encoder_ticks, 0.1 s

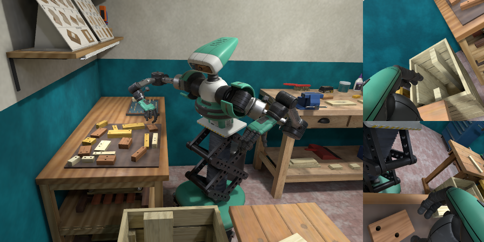R joints 98 76 -84 116 125 -82 -76, 386 -220 86, -1 0 -100, -40 92 0, 37, tips 15 21 124, 24 73 125, 6 73 125, -10 40 66, -21 39 60. L joints 138 128 -87 120 103 -94 -21, 294 494 200, 1 0 -100, -95 31 -1, 96, tips 15 12 123, 21 -106 124, 4 -106 125, -13 -107 122, -28 -104 102. Torso joints 170. Base. Camera 1024 1011 649, -54 -75 -38, -82 57 3
3160,2910,1088,3367,3471,1119,1188,37,15,21,124,24,73,125,6,73,125,-10,40,66,-21,39,60,3623,3500,1064,3418,3215,983,1810,96,15,12,123,21,-106,124,4,-106,125,-13,-107,122,-28,-104,102,170,0,0,2048

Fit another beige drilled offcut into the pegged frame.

3155,2717,1090,3282,3463,1076,1140,37,15,20,124,24,73,125,6,73,125,-10,40,66,-21,39,59,3623,3500,1063,3417,3215,984,1810,96,15,12,123,21,-106,124,4,-106,125,-13,-107,122,-28,-104,102,171,0,0,2048
